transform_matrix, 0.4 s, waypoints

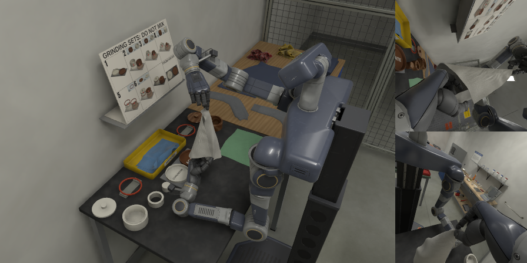R 379 72 462, -26 5 -97, -69 69 22, 0, tips 15 31 124, 18 46 124, 7 44 67, -10 42 60, -21 41 54. L 355 90 237, -52 -58 63, -75 66 0, 18, tips 15 -24 124, 16 -70 125, 6 -44 74, -10 -40 66, -22 -39 60. Base. Camera -92 982 1170, 38 -68 -63, -87 -49 1
right matrix: -0.682 -0.685 -0.255 0.379 -0.718 0.694 0.054 0.072 0.140 0.220 -0.965 0.462; gripper: 0.000; thumb: 0.015 0.031 0.124; index: 0.018 0.046 0.124; middle: 0.007 0.044 0.067; ring: -0.010 0.042 0.060; little: -0.021 0.041 0.054
left matrix: 0.414 -0.747 -0.520 0.355 0.468 0.665 -0.582 0.090 0.781 -0.003 0.625 0.237; gripper: 0.018; thumb: 0.015 -0.024 0.124; index: 0.016 -0.070 0.125; middle: 0.006 -0.044 0.074; ring: -0.010 -0.040 0.066; little: -0.022 -0.039 0.060
base: 0.000 0.000 0.000

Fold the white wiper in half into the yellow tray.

right matrix: -0.688 -0.680 -0.252 0.379 -0.712 0.700 0.056 0.072 0.138 0.218 -0.966 0.462; thumb: 0.015 0.035 0.123; index: 0.018 0.042 0.123
left matrix: 0.429 -0.746 -0.509 0.351 0.485 0.666 -0.567 0.089 0.762 -0.004 0.647 0.238; gripper: 0.009; thumb: 0.015 -0.031 0.124; index: 0.016 -0.064 0.125; ring: -0.010 -0.041 0.066; little: -0.021 -0.039 0.059
